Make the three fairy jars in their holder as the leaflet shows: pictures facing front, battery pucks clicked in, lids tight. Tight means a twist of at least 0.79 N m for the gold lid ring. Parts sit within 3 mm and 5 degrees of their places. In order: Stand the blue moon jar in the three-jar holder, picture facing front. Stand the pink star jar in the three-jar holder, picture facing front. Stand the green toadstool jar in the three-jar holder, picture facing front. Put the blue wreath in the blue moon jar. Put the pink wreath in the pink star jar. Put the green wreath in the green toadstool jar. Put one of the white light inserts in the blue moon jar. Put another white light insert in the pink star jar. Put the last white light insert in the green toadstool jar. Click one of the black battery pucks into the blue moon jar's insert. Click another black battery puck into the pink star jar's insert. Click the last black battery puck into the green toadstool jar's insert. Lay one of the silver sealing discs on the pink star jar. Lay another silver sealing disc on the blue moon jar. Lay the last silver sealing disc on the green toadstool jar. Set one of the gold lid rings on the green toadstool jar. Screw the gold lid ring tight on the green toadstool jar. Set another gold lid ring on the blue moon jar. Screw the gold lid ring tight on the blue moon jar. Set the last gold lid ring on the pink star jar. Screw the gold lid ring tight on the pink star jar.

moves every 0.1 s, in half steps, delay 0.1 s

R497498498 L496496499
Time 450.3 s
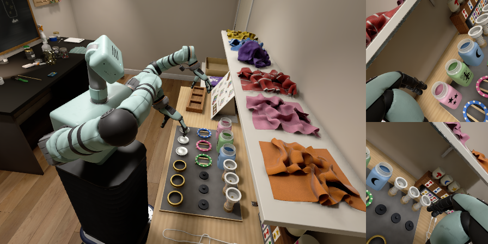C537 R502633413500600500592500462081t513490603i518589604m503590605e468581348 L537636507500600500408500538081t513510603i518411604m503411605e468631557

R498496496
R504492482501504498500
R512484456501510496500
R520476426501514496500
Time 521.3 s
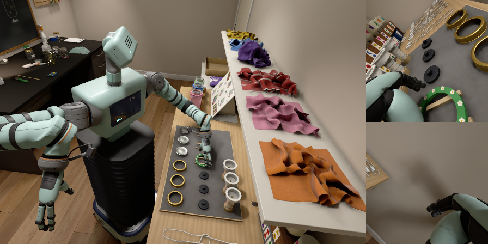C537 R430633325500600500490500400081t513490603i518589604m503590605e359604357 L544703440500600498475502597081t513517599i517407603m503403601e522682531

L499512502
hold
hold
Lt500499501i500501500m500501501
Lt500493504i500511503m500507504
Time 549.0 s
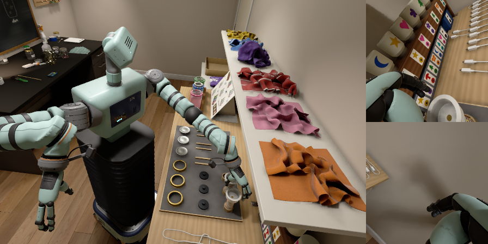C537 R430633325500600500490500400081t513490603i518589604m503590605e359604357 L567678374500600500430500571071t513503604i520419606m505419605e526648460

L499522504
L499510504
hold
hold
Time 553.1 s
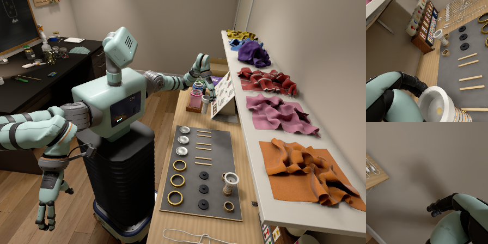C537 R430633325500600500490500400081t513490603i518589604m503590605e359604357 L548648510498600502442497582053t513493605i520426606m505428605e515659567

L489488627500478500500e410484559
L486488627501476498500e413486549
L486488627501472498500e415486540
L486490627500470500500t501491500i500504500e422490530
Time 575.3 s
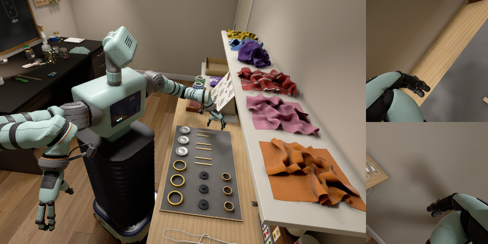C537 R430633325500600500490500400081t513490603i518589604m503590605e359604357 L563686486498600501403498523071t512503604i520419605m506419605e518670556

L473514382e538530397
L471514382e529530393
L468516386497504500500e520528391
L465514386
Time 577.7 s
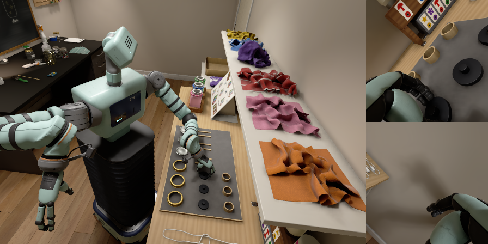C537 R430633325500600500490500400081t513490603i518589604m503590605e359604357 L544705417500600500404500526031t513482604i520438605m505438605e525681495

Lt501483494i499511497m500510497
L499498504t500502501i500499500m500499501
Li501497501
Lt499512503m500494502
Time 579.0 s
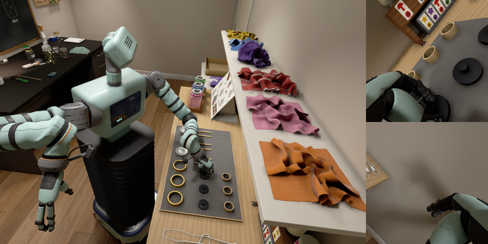C537 R430633325500600500490500400081t513490603i518589604m503590605e359604357 L544705417500600500404500526015t513474605i520446605m505446605e525681495

Lt500495500i500505500m500505500
Lt500495500i500505500m500505500
Lt500499500i499501500m500501500
Lt500495498i499502499m500502498
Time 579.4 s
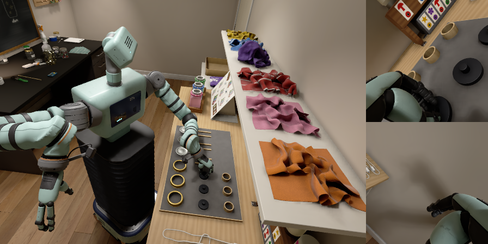C537 R430633325500600500490500400081t513490603i518589604m503590605e359604357 L544705417500600500404500526008t513472605i521451606m505451606e525681495

Lt501490496i498503498m500504497
Lt501488496i499505498m500505497
L501488506498504499500
L501472508498508499500i499506498m499506498
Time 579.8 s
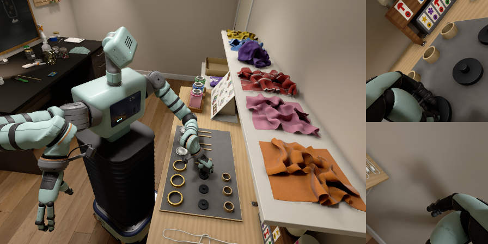C537 R430633325500600500490500400081t513490603i518589604m503590605e359604357 L544705417500600500404500526007t513470604i520451605m506451605e525681495

L507458526500514500500
L521450555500522500500
L530450582500524500500
L533452603500524500500
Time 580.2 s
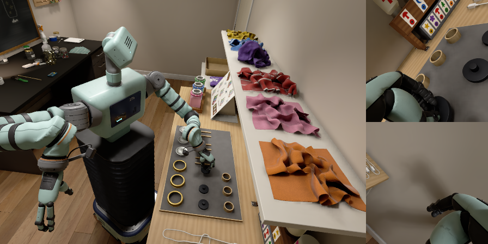C537 R430633325500600500490500400081t513490603i518589604m503590605e359604357 L546697423500600500407500537006t513470604i520452605m505451605e529679502

L535454614502522501500
L535458617502518501500
L534464618500514500500
L533468620500512500500
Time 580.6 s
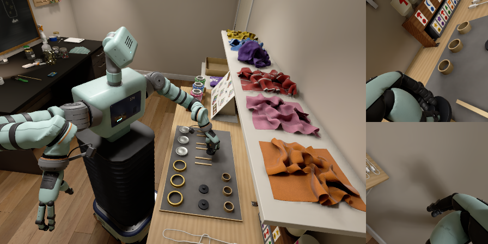C537 R430633325500600500490500400081t513490603i518589604m503590605e359604357 L553688446500600500414500552006t513470604i520452605m505452605e532672528

L529468622502510501500
L523470623502508501500e450462608
L520472623e439472597
L514472624e432480586
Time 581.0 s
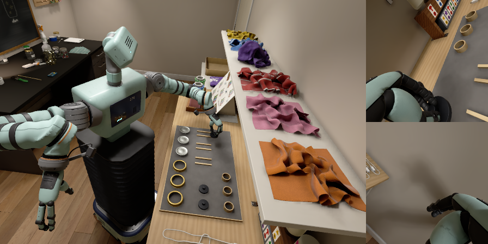C537 R430633325500600500490500400081t513490603i518589604m503590605e359604357 L560681473500600500419500559006t513470604i520452605m505452605e524663555

L509474624e426488574
L506474625503494500500e423496562
L502474626503490500500e423504549
L496476627502488501500e422506540
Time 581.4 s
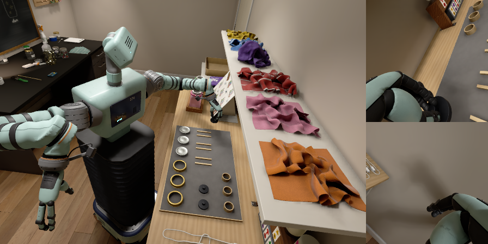C537 R430633325500600500490500400081t513490603i518589604m503590605e359604357 L562675500500600500419500558006t513470604i520452605m505452605e507661571

L492476626502486501500e426506533
L489476627502482501500
L485480626502480501500
L482480626502480501500t500489496i499505498
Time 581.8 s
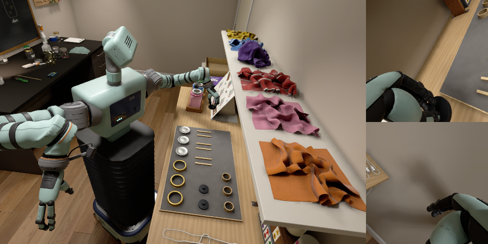C537 R430633325500600500490500400081t513490603i518589604m503590605e359604357 L561670527500600499413500550006t513470604i520452605m505452605e491662579

L479482626502478501500e440504514
L476484627502476501500e444506509
L475486628502474501500e447500509
L474488627502474501500e457496506
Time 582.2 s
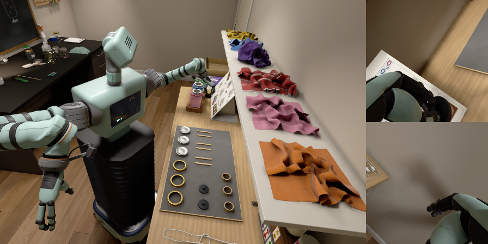C537 R430633325500600500490500400081t513490603i518589604m503590605e360604357 L556666554500600499407500536006t513470604i520452605m505451605e477663582

L471496627502474501500e462500503
L471502627502472501500e467504500
L470508624500472500500e477508497
L473516619502474501500e485510496
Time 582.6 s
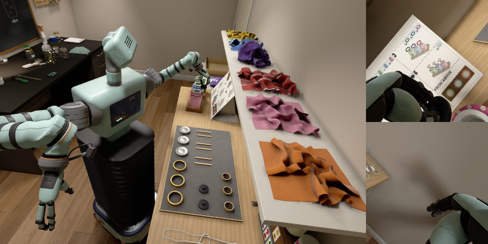C537 R430633325500600500490500400081t513490603i518589604m503590605e360604357 L551665582500600500402500518006t513470604i520452605m505451605e469662583

L476518598502478501500
L483516570502484501500
L487512543502490501500
hold
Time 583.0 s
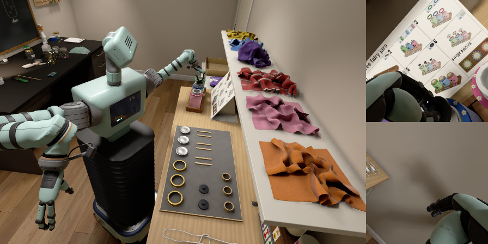C537 R430633326500600500490500400081t513490603i518589604m503590605e360604357 L546668603500600500400500503006t513470604i520452605m505451605e467664582

L498500503
L499498502500498500500
hold
L498504499
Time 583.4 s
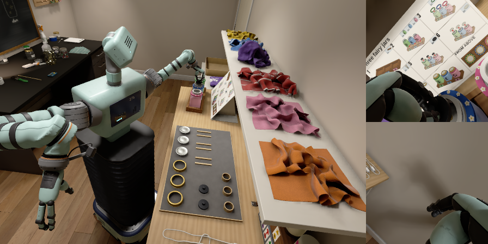C537 R430633325500600500490500400081t513490603i518589604m503590605e360604357 L545669605500600500400500501006t513470604i520452605m505451605e467664582

L497512498503500500500
L497518498504500498500
L500520497
L500520497t499490497
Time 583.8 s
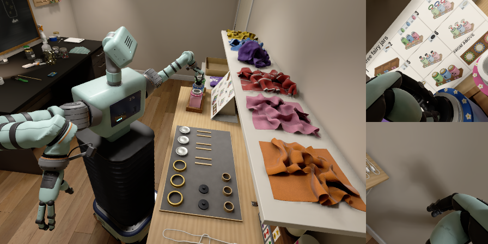C537 R430633325500600500490500400081t513490603i518589604m503590605e360604357 L545672605501600502400501501006t513470604i520452605m505451605e466667581

L500520500e504520488
L500522500
L500520500
L500526500
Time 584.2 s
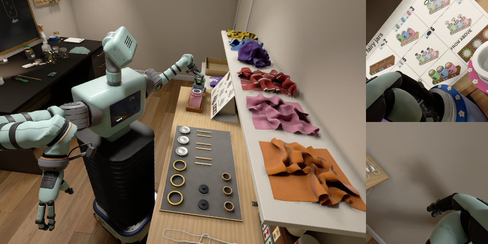C537 R430633325500600500490500400081t513490603i518589604m503590605e360604357 L545676605501600502400501501006t512471604i520452605m505452605e466670579

L502534501t502489497
L503538502
hold
hold
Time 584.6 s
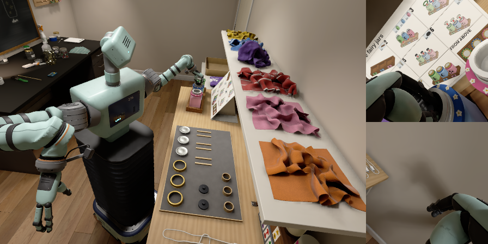C537 R429634324500600500490500400081t513490603i518589604m503590605e360604357 L545677604503600503400503501005t512469604i520452605m504451606e466672578

L502528504
L502518504498500503500
L502510504
L500502503500500503500
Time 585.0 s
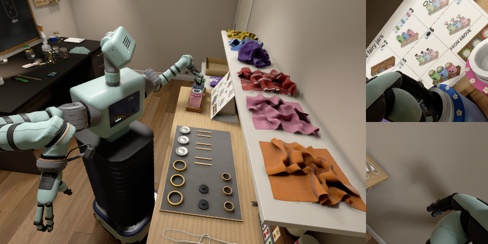C537 R430633325500600500490500400081t513490603i518589604m503590605e360604357 L545677604504600503400504501005t512469604i520451605m505451606e466672578

L500498503
L498496503
hold
L497496500
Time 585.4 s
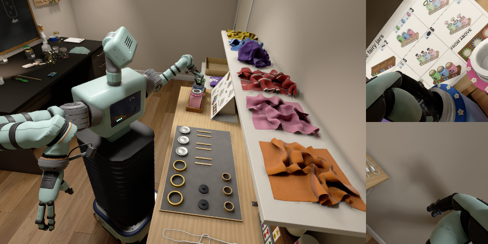C537 R430633325500600500490500400081t513490603i518589604m503590605e359604357 L545676605503600504400503501005t513469604i520451605m505451606e465671578

hold
hold
hold
hold
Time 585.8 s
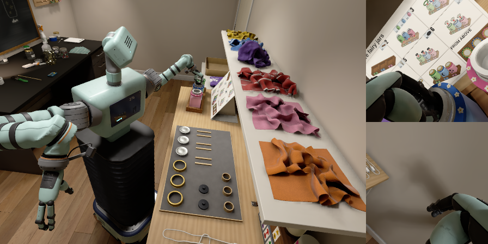C537 R430633325500600500490500400081t513490603i518589604m503590605e360604357 L544676605503600503400503501005t513469604i520451605m505451606e465671578

hold
L500498497
Le507508495
hold
hold
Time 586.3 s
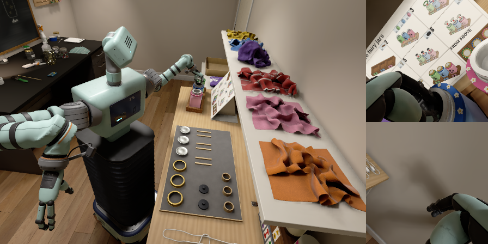C537 R430633325500600500490500400081t513490603i518589604m503590605e360604357 L544676604503600503400503501005t513469604i520451605m505451606e466671578

Lt500492497i499505498m500505497
Lt500497499i500502499m500502499
Lt500501500i500499500m500499500
Li500499500
Lt500502500i500498500m500498500
Lt500503500i500498500m500497500
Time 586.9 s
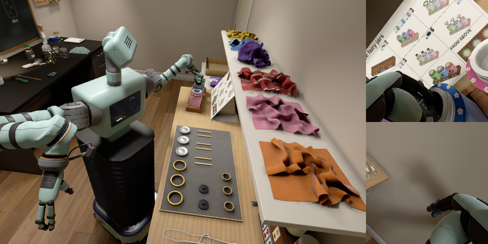C537 R430633325500600500490500400081t513490603i518589604m503590605e360604357 L544676604503600503400503501008t513470604i521449605m505450606e466672578

R500498500 Lt500503500
Lt500503500i499499500
L500498500
L503484500496502502500t500504501m500498500
